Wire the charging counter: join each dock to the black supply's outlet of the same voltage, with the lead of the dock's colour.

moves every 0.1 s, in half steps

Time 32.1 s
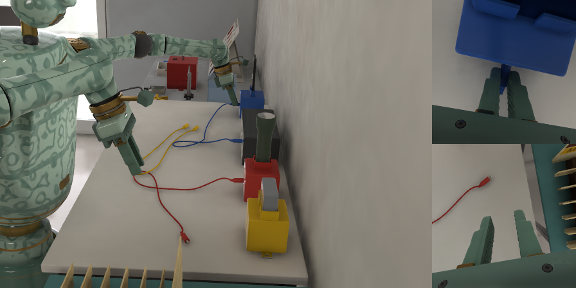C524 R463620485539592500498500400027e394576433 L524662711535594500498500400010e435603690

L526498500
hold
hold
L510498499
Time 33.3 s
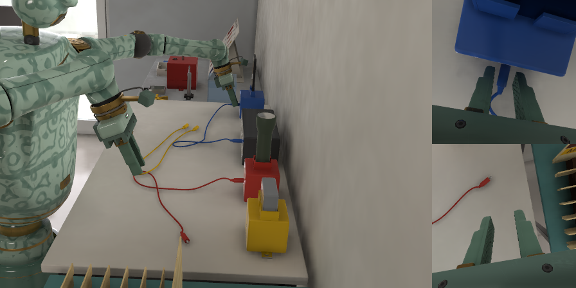C524 R464620485539592499498500400027e393576433 L524662710537593500499500400026e434603691

hold
L498496502
L492478501
L480456497500498498500
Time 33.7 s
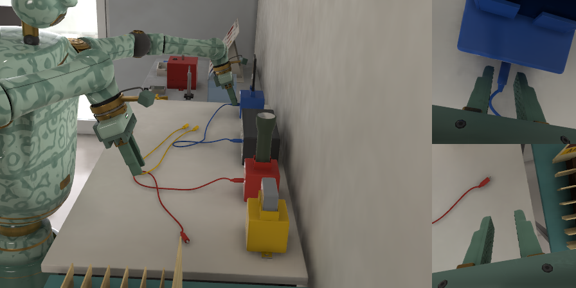C524 R464620485539592500498500400027e393576433 L523660711537593500499500400026e433602692

L465444481500488500500
L451442464500474502500
L446460446500462502500
L443484432500452500500
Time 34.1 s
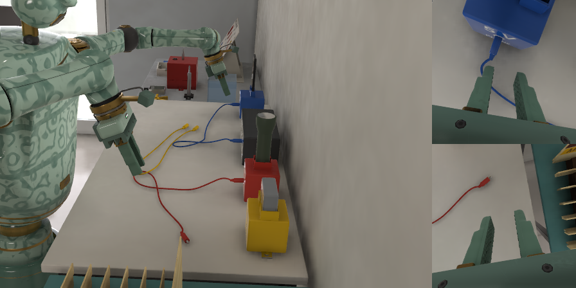C524 R464620485539592500498500400027e393576433 L515649705537593505513500401026e421599698

L444498424500448502500
L444502422500448502500
L446504422500448502500
L444506422500446502500
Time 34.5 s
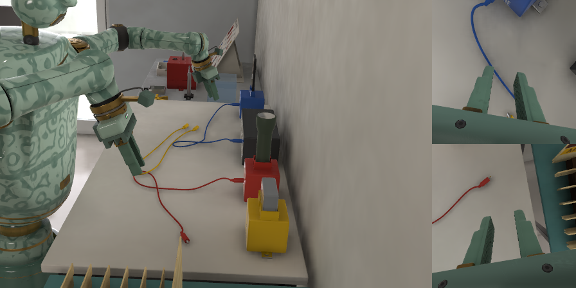C524 R464620485539592500498500400027e393576433 L502649687532592520554500416026e415599699

L446514422500446502500
L447522426500448502500
L453536434500448502500
L462548445500450502500
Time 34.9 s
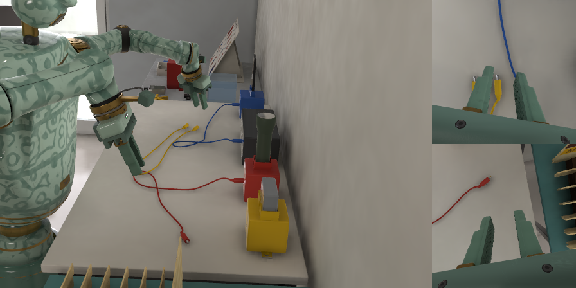C524 R464620485539592500498500400027e393576433 L491653671522592531582499443026e420600698

L473544462500460502500
L484534477500472502500
L491518487498486500500
Le504494498
